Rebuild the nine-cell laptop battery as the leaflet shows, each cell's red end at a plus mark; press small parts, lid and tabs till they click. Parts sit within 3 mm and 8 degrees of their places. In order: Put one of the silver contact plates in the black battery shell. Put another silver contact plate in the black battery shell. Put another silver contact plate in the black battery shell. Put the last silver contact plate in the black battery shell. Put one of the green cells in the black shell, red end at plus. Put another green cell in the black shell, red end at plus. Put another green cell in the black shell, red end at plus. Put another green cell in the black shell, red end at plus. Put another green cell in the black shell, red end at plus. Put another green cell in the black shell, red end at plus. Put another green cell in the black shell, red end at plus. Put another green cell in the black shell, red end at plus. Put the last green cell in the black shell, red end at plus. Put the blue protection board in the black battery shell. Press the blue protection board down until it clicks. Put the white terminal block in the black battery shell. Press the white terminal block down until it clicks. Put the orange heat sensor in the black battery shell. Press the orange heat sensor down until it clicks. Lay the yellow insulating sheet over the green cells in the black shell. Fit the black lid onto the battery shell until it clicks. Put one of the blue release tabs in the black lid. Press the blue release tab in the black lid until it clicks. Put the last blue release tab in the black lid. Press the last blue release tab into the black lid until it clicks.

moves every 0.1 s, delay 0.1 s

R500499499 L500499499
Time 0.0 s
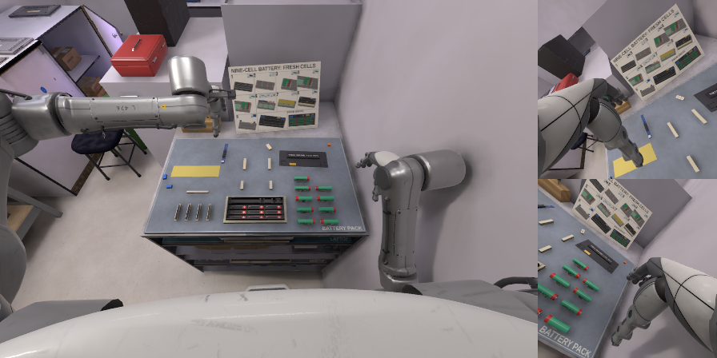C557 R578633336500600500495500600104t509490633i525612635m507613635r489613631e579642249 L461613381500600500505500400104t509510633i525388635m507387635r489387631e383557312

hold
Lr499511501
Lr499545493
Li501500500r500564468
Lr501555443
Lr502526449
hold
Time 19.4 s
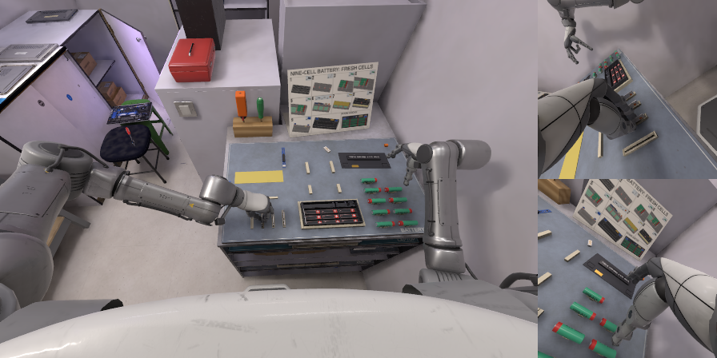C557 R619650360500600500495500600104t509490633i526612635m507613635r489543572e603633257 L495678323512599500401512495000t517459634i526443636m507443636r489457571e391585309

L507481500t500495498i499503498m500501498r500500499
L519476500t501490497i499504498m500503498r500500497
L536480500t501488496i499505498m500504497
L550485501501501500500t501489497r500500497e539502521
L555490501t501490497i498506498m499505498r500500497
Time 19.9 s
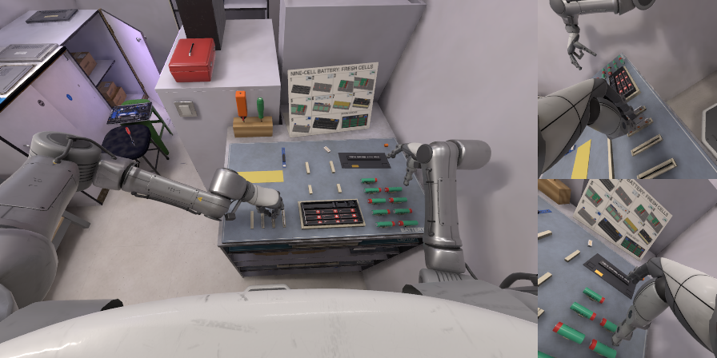C557 R619650360500600500495500600104t509490633i526612635m507613635r489543572e603633257 L507669324512599500401512495000t517457634i526444635m507443635r489457568e396582313

L557493501500501500500t501491497r500500497
L556495501500501499500t500491497r500500497
L555496502501501499500t500490497r500499497
L552498501t500490497r500499497
L546500500501501500500t500490497r500499497
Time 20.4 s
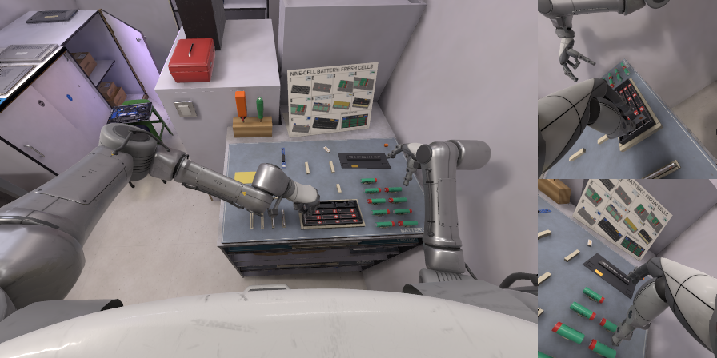C557 R618650360500600500495500600104t509490633i526612635m507613635r489543572e602633257 L537667325512599500401512498000t517457634i526444636m506444635r489456564e422586322

L538502500t500490497
L525504501t500490497r500499498
L510506500t500490497
L501506499t500490496r500498499
L498504499t500490496
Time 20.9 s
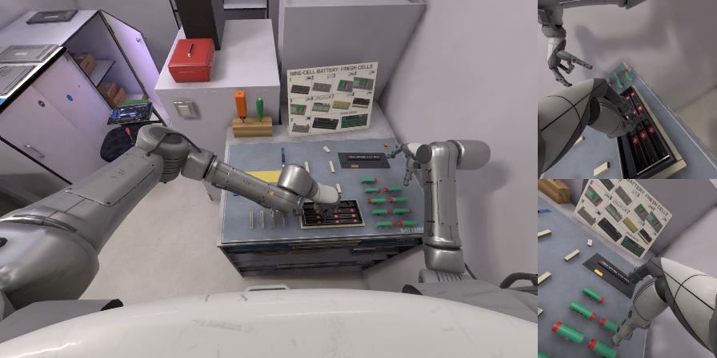C557 R618650360500600500495500600104t509490633i526612635m507613635r489543572e602633257 L551669325511599500401511499000t517457634i526444636m506443635r489455561e439588323

L498502499t500490496
Lt500490497
Lt500490497
Lt500490497
Lt500490497
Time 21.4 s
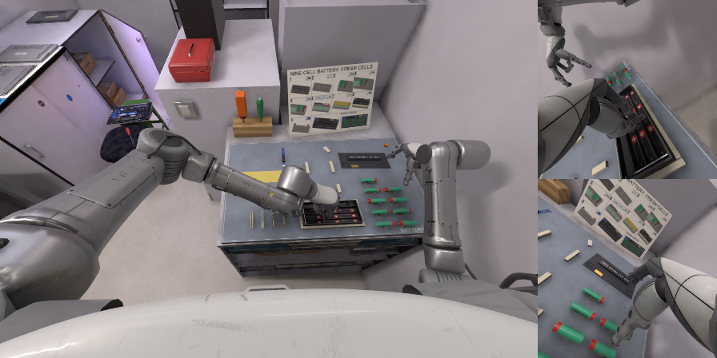C557 R618650360500600500495500600104t509490633i526612635m507613635r489543572e602633257 L551671326512599501401512498000t517457634i526444636m506444635r489453560e439589323

L499501498500499499500t500490496
L500504498500496499500t500490496
L500505498500495499500t499490496
L499505498t499490497
L499505499t499490497m500504498
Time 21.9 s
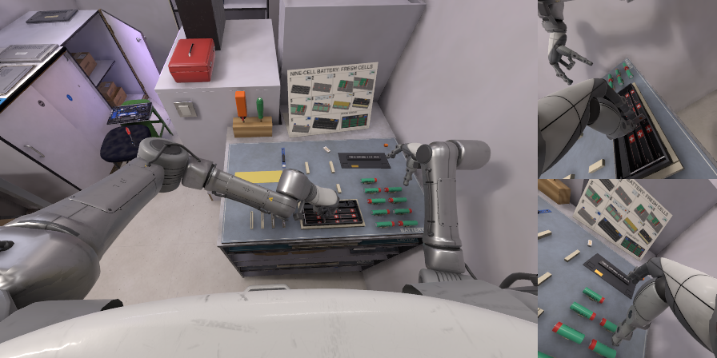C557 R618650360500600500495500600104t509490633i526612635m507613635r489543572e602633257 L551672325513599501401513494000t517457634i526444636m506444635r489453560e438594320

L499506499t499490497
L499507499t499490496
L499507499t499490496
L499504499t499490496
L499501499t499490497
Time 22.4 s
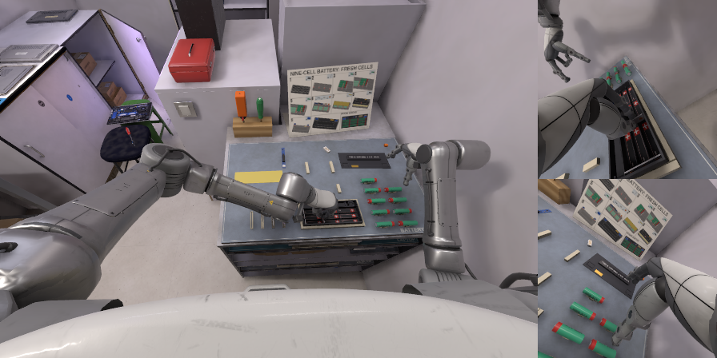C557 R618650360500600500495500600104t509490633i526612635m507613635r489543572e602633257 L551676325513599501401513494000t517458634i526444636m506444635r489453560e438597318

L499500499t499490497
Lt499490497i499505498
Lt499490496
Lt499495498i499503499m500502499
Lt500501500i499500500m500501500
Li500499500m500499500
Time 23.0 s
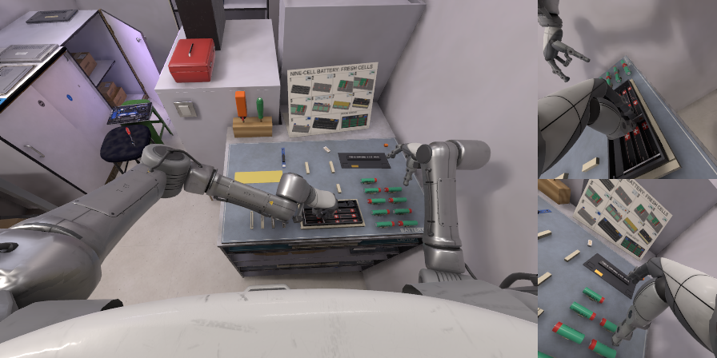C557 R618650360500600500495500600104t509490633i526612635m507613635r489543572e602633257 L551677325513599501401513494000t517458634i526444636m507444635r489453560e439597318

Li500499500
Lt500500499i500499500m500498500
Lt500501500i500498500m500498500
Lt499505500i500494500m500494500
Lt499506500i501489500m500493500r500502505
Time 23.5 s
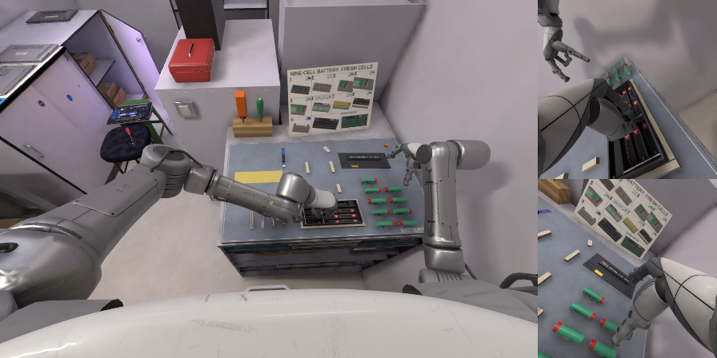C557 R618650360500600500495500600104t509490633i526612635m507613635r489543572e602633257 L551677325513599501401513494001t517460634i525443636m507442635r489453560e438597318

Lt499504500i500493500
Lt500501500i500497500r500501506
L496490499r500501506
L491475499r500501505
L476469499r500501504e476474513
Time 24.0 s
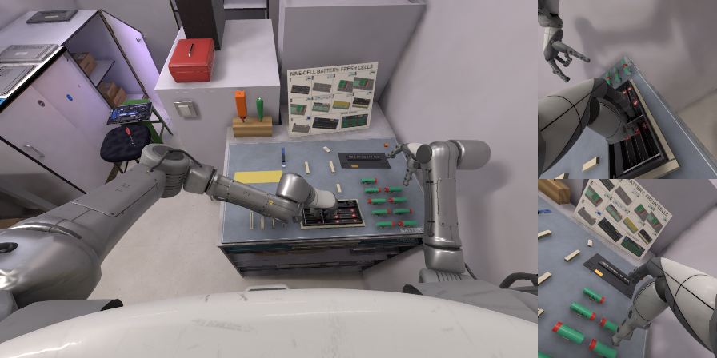C557 R618650360500600500495500600104t509490633i526612635m507613635r489543572e602633257 L551675325513599501401513494013t516464634i526435636m507435635r489455567e438596319

L454475499e458473510
L438486500500501500500e445477502
L431495500e442480495
L433502500499501501500e447482491
L438508500e454484489
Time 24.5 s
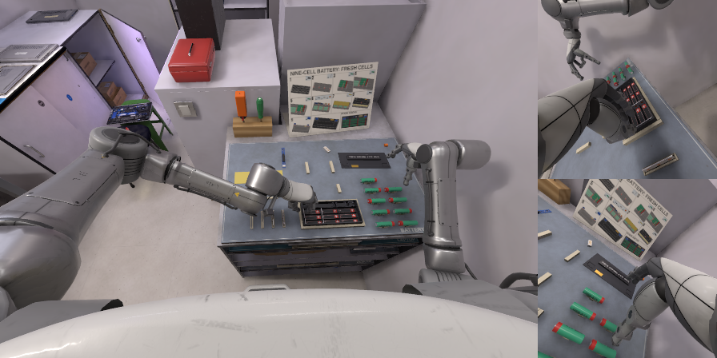C557 R618650360500600500495500600104t509490633i526612635m507613635r489543572e602633257 L527665326513599502401513494013t516464634i525435636m507435635r489456571e414585320

L451513499499501500500
L468519499499501500500
L483517499
L493509499
hold
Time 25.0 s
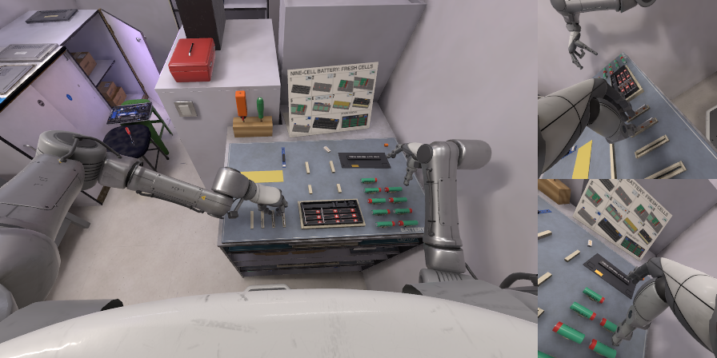C557 R619650360500600500495500600104t509490633i526612635m507613635r489543572e603633257 L505672326513599501401513495013t516464634i525435635m507435635r489456571e398583314

hold
hold
L500501494
L500505490
L500509492
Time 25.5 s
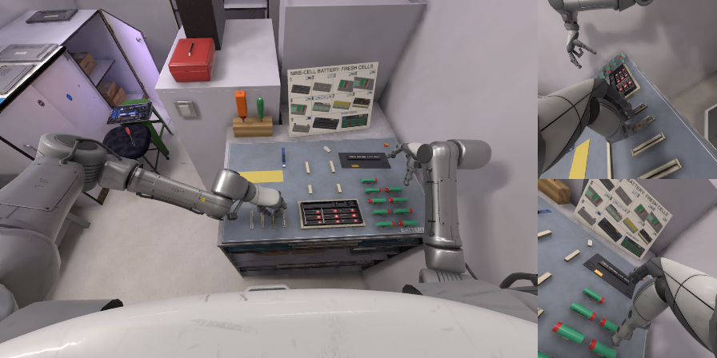C557 R619650360500600500495500600104t509490633i526612635m507613635r489543572e603633257 L505673325513599501401513495013t516464634i525435635m507435635r489456571e397584314

L499510496
L499509499
L499506499
L499503499
hold
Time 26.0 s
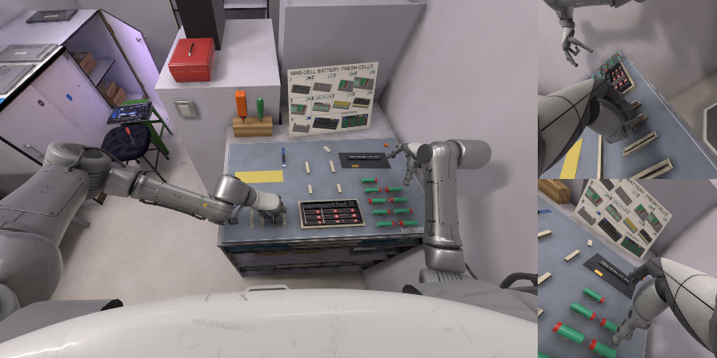C557 R619650360500600500495500600104t509490633i526612635m507613635r489543572e603633257 L505677323513599501401513495013t516464634i525435635m507435635r489456571e398588312

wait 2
Lt500498500i500504500m500503500
Lt501496500i500505500m500505500
Li500506500
Lt501497501i500506500m500505500
Lt500497501i500506500m500505500
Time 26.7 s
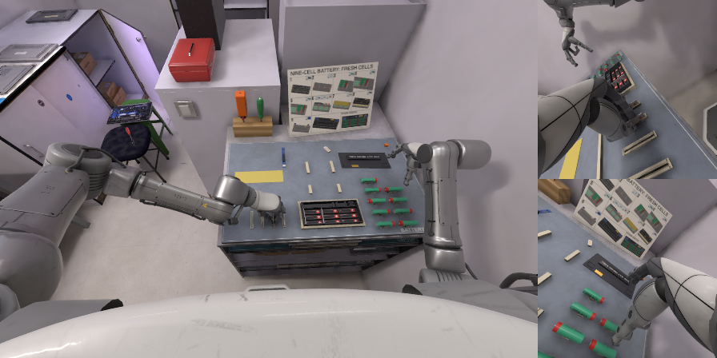C557 R619650360500600500495500600104t509490633i526612635m507613635r489543572e603633257 L505678324513599501401513495006t517461634i526439636m507439635r489456571e398588311

Lt501496500m500505500
Lt501494500
Lt500496499i499503499m500501499
Lt501492497i499505498m500502498r500500498
Lt501488495i498507497m500505497r500500497
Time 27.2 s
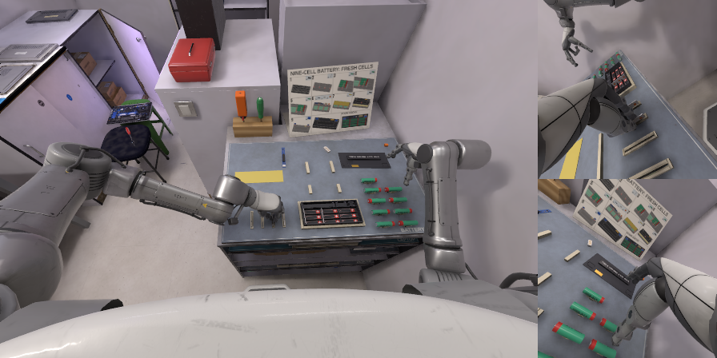C557 R619650360500600500495500600104t509490633i526612635m507613635r489543572e603633257 L505678324513599501401513495000t517458635i526444636m507443636r489456571e398588312

L503492499t501488495r500500497
L510480499t501488496i498507497r500500497
L525475500t501489497m499505498r500500497
L543480501500501501500t501489497r500500497
L556486501t501489496r500500497
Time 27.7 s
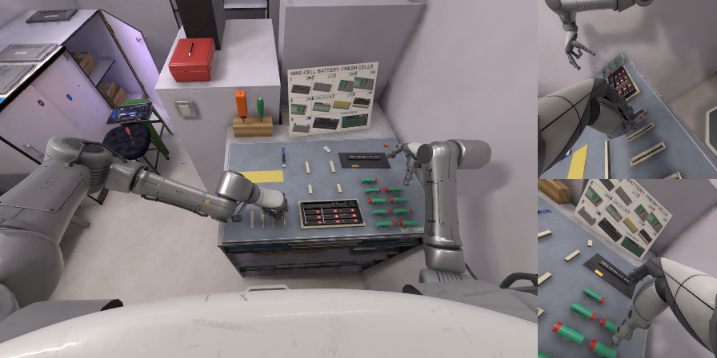C557 R619650360500600500495500600104t509490633i526612635m507613635r489543572e603633257 L510671324513599501401513495000t517457634i526444635m507444635r489456567e401586314

L561490501500501500500t501488496i498507498r500499497
L561493501t501489496r500499497
L561495501501501500500t501489496r500499497
L560496501t501489496r500499498
L559497501501501499500t501488496
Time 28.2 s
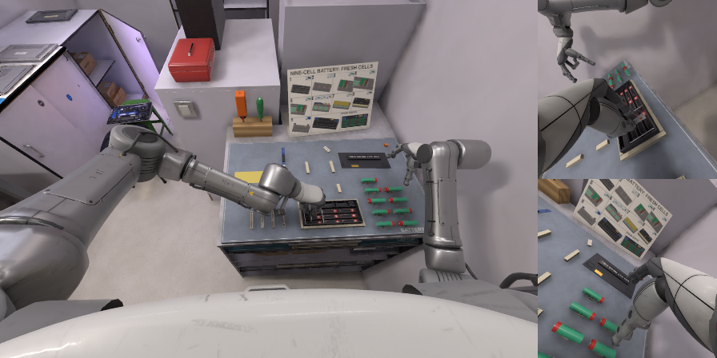C557 R618650360500600500495500600104t509490633i526612635m507613635r489543572e602633257 L542667325511599500401511497000t517458634i526445636m506444635r489455562e429587323

L553500501t501488496r500499499e555497500
L543502501501501499500t501488496e548497497
L529504501t501488496e532501495
L511506500t500488496e515505495
L500506499t500488496e504506497
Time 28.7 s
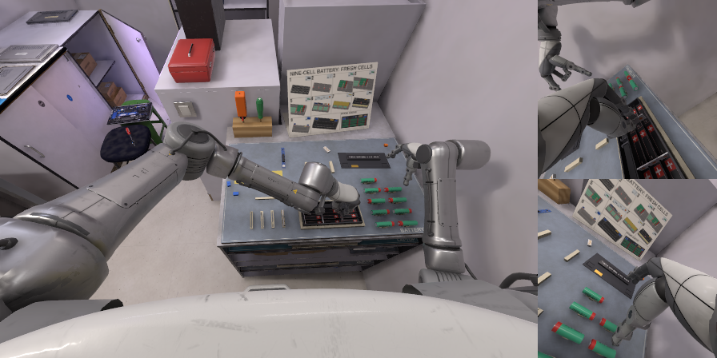C557 R618650360500600500495500600104t509490633i526612635m507613635r489543572e602633257 L567668326512599500401512499000t517458634i526445636m506444635r489454560e455586323

L498504499t500488496
L498503499t500488496
Lt500488496
Lt500488496
Lt500488496
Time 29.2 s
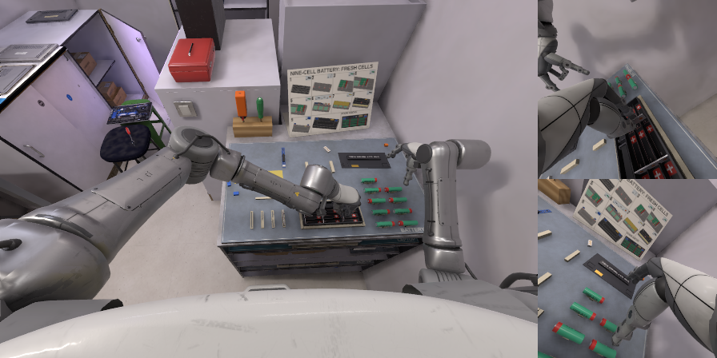C557 R618650360500600500495500600104t509490633i526612635m507613635r489543572e602633257 L568670326512599500401512499000t517458634i526445636m506444635r489454560e457588322

Lt500488496
Lt500488496
Lt500488496
Lt500488496
Lt500488496
Lt500488496
Lt500488496
Lt500489496
L498499499500499500500t500489496
L499502499500497500500t500489496
L500505499500494500500t500488496
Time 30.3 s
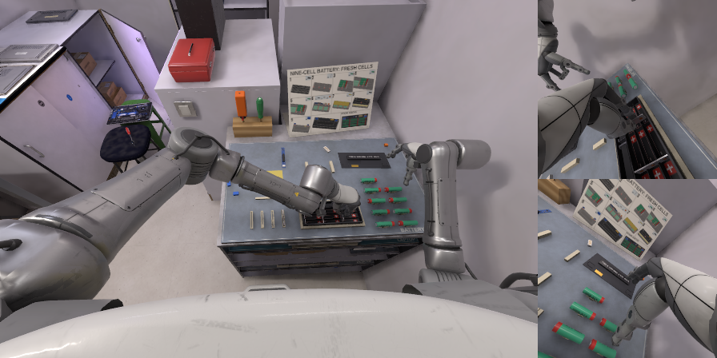C557 R618650360500600500495500600104t509490633i526612635m507613635r489543572e602633257 L568671326512599501401512498000t517458634i526445636m506444635r489454560e456588322

L500505499t500488496
L499504498t499488496
L499505498t499488496
L499507499t499488496
L499507499t499488496
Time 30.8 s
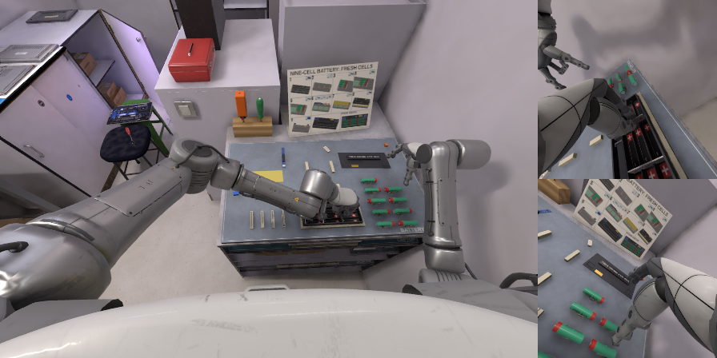C557 R618650360500600500495500600104t509490633i526612635m507613635r489543572e602633257 L568674326512599501401512493000t517458634i526445636m506444635r489454560e455593319

L499505499t499488496
L499502499t499488496
Lt499488496
Lt499488496
Lt499488496
Lt499491497i499505498m500503498
Lt500497499i500502499m500501499
Lt500501500i500499500m500499500
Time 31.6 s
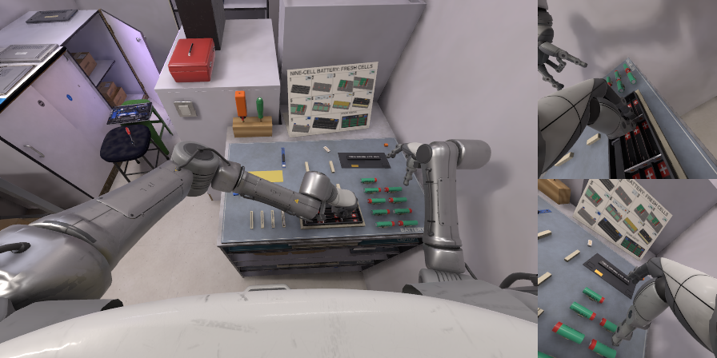C557 R618650360500600500495500600104t509490633i526612635m507613635r489543572e602633257 L568676326512599501401512493000t517458634i526445636m507444635r489454560e456595318

hold
Lt500501500i499499500m500499500
Lt500501500i500499500m500499500
Lt500503500i500497500m500497500
Lt499506500i500492500m500493500r500501503
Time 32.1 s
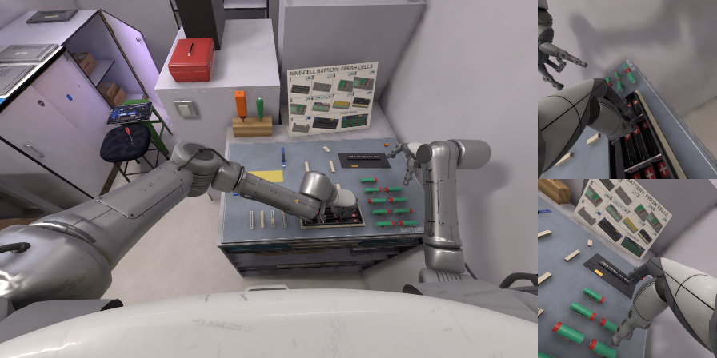C557 R618650360500600500495500600104t509490633i526612635m507613635r489543572e602633257 L568676326512599501401512493001t517460635i525443636m507442635r489454560e456595318

Lt499505500i500492500r500502506
Lt500502500r500503507
Lt500499500r500502507
Lr500501505
L498497498
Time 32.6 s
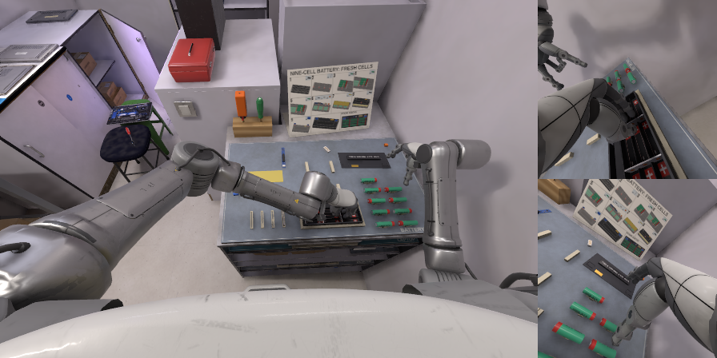C557 R618650360500600500495500600104t509490633i526612635m507613635r489543572e602633257 L568676326512599501401512493013t516465634i526435636m507435635r489457567e456595318

L495485498r500500502
L489473499
L470472499
L452479499
L441488499500501500500
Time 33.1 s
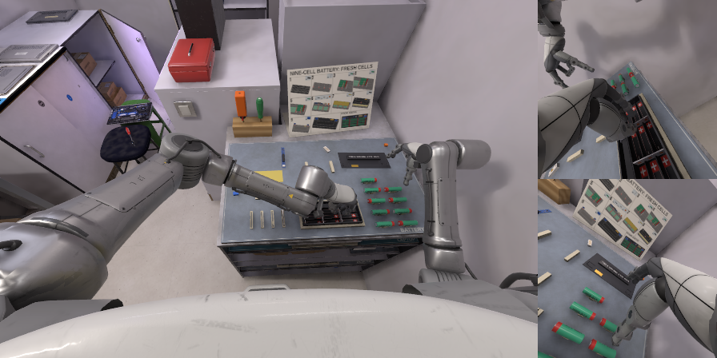C557 R618650360500600500495500600104t509490633i526612635m507613635r489543572e602633257 L562668326512599501401512493012t516464635i526435636m507435635r489457571e447591322

L438495499
L437500499
L438504499499501501500e449484496
L443507498e455484495
L450510499499501500500
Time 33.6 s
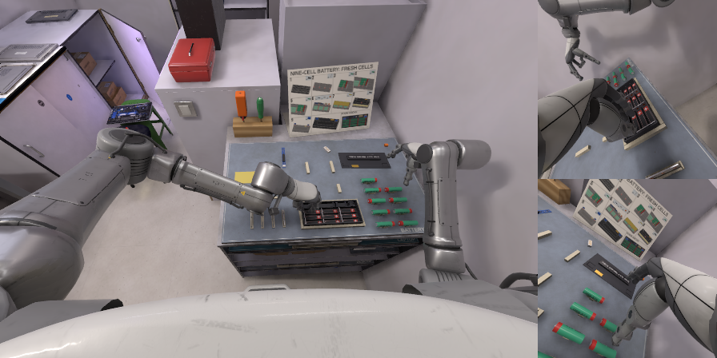C557 R618650360500600500495500600104t509490633i526612635m507613635r489543572e603633257 L531665326512599502401512494012t516464635i526435636m507435635r489457571e418586321

L464515499
L479516499
L490512499
L497504499
hold
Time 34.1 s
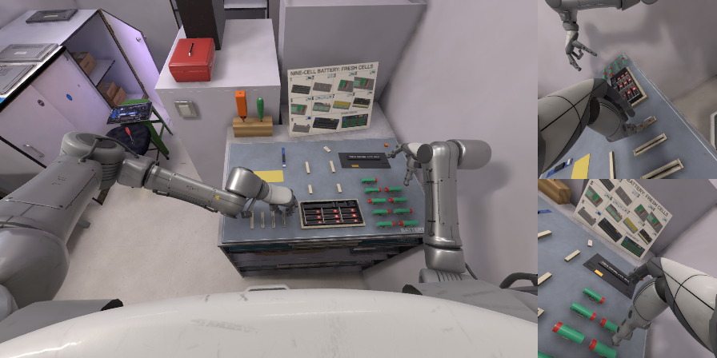C557 R619650360500600500495500600104t509490633i526612635m507613635r489543572e603633257 L515671326513599501401513495012t516464635i526435636m507435635r489457571e405586317

hold
L499502494
L500505490
L500508492
L500510496
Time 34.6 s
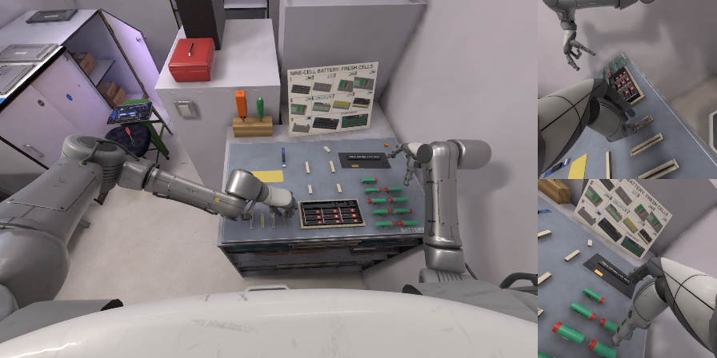C557 R618650360500600500495500600104t509490633i526612635m507613635r489543572e603633257 L515673324512599501401512495012t516464635i526435636m507435635r489457571e405588315

L499509499
L499507499
hold
hold
hold
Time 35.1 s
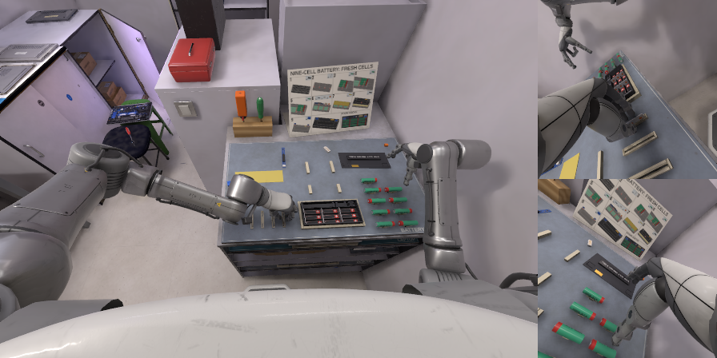C557 R618650360500600500495500600104t509490633i526612635m507613635r489543572e603633257 L515677324512599501401512495012t516464635i526435636m507435635r489457571e406591314

Lt501496500i500505499m500503500
Lt501494500i500507499m500505500
hold
Lt501495500i500505500m500505500
Lt501495500i500504500m500505500
Li500504500m500505500
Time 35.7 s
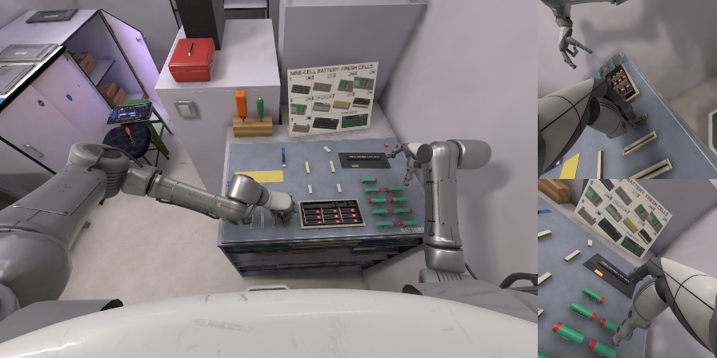C557 R618650360500600500495500600104t509490633i526612635m507613635r489543572e603633257 L515677324512599501401512495001t517458635i526441635m507440635r489457571e406591314

Lt500496498i499501499m500501499
Lt501491496i498502498m500502497r500499498
Lt501488495i498504498m500503497r500500497
Lt501489496r500500497
L504492499t501490497m499505498r500500497
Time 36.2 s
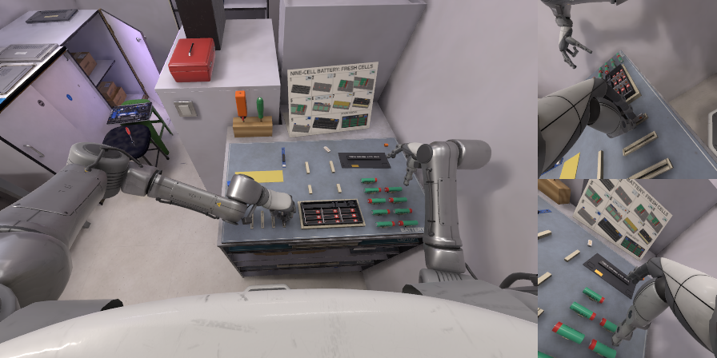C557 R618650360500600500495500600104t509490633i526612635m507613635r489543572e603633257 L515677324512599501401512495000t518456634i525442635m507442635r489456570e406591314

L513479499500501500500t500491497r500500497
L529474500t500490497i499505498r500500497
L548480501t500490496m500504498r500500497
L562487502t500490497r500499497
L567491502500501500500t500490496r500499497
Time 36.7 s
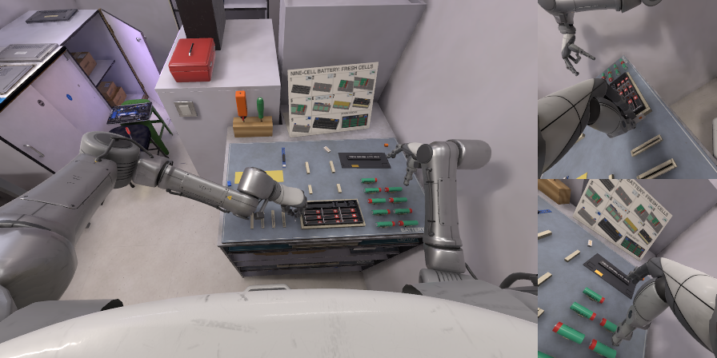C557 R619650360500600500495500600104t509490633i526612635m507613635r489543572e603633257 L527669325512599500401512496000t517456634i525442635m506442635r489457565e416588320

L567494502501501500500t500491497r500499497
L566495501501501500500t500490497r500499498e568496505
L565496501t500490497e568493500
L565497501501501499500t500490497r500498499e569492495
L559500501t500490496e563496489
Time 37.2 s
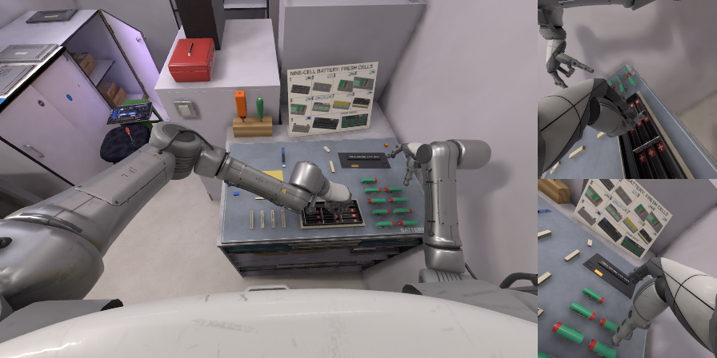C557 R618650360500600500495500600104t509490633i526612635m507613635r489543572e602633257 L563667326511599500401511497000t517456634i525442635m507442635r489455561e451586324

L549502502t500491496e551505483
L532504501502500499500t500491497e534510483
L513505500t500491497e515512488
L500505500t500491497e503512493
L497505499t499490497e500511495
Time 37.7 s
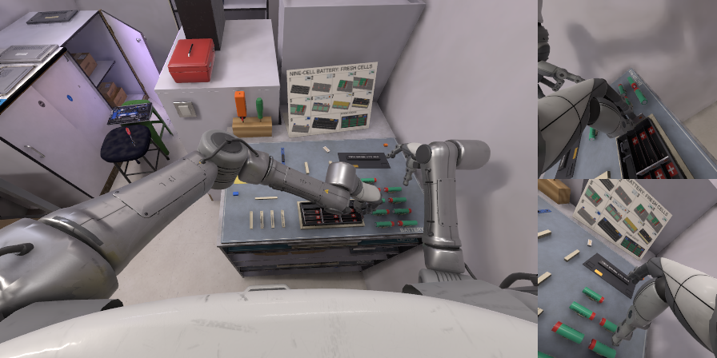C557 R618650360500600500495500600104t509490633i526612635m507613635r489543572e601633257 L584669327511599500401511499000t517456634i525442635m507442635r489453560e473587318

Lt499490497e501507496
Lt499490497
Lt499491497
Lt499491497
L499499499t499491497
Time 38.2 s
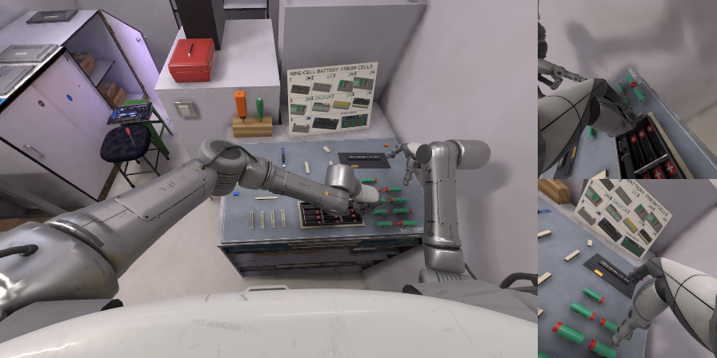C557 R618650360500600500495500600104t509490633i526612635m507613635r489543572e602633257 L585670327512599501401512498000t517456634i525442635m507442635r489453560e472590316

Lt499491497
Lt499491497
L499500498t499491496
L498503498500499500500t499491496m500503499
L498505499t499491497
L498504499t499491497
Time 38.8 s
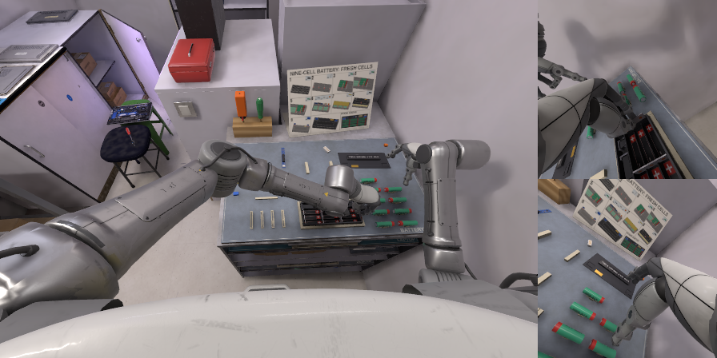C557 R618650360500600500495500600104t509490633i526612635m507613635r489543572e602633257 L585672327512599501401512498000t518456634i525442635m507442635r489453560e473591316

L499503498t499491497
L499503498t499490497m499504498
L498502499t499490497
Lt499490497
Lt498490496
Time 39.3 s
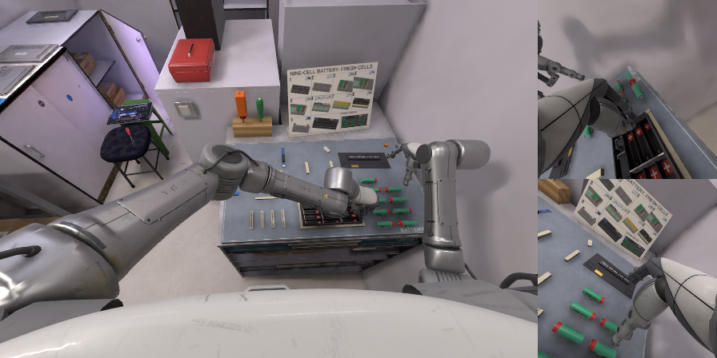C557 R618650360500600500495500600104t509490633i526612635m507613635r489543572e602633257 L584674327512599501401512498000t517456634i525442635m506442635r489453560e473592315

Lt498491496
L499499498t498491496
Rt501505501i500496501m500497500 Lt499495498i500503499m500502499
Rt501509501i500493501m500493500 Lt500500501i500499500m500499500
Rt502511500i500490500m500490500
Rt502510500i500490500m500489500 Lt500501500m500499500
